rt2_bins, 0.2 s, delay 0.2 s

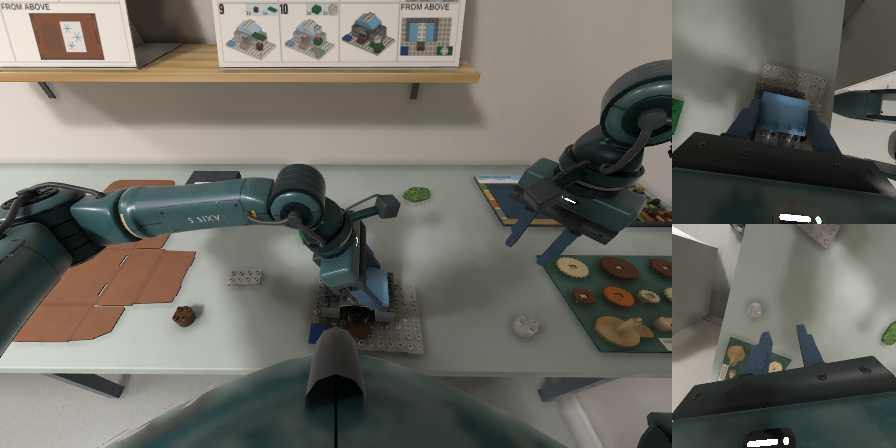R 356 -290 157, 1 -1 -100, 78 63 0, 35. L 341 -62 81, -3 -51 -86, -100 8 -1, 63. Base. Head 0 46. Camera 109 0 459, 70 0 -72, 0 -100 0

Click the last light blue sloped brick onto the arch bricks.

0 128 128 128 128 128 128 173 128 128 129 128 128 128 74 128 128 128 128 128
